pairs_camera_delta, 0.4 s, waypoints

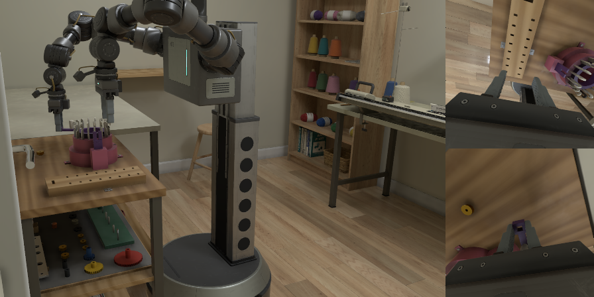R -658 -85 1833, -2 96 29, -12 -29 95, 23. L -358 -99 1417, -2 96 29, -45 -27 85, 55. Base. Camera 531, 2 -96 -29

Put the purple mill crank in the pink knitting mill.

R: position x=+36 y=-6 z=-18 rotation rx=+0.5 ry=-33.4 rz=-10.4 grip=-10 | L: position x=+0 y=+0 z=+0 | base forward=+0 left=+0 turn_left=+0.0
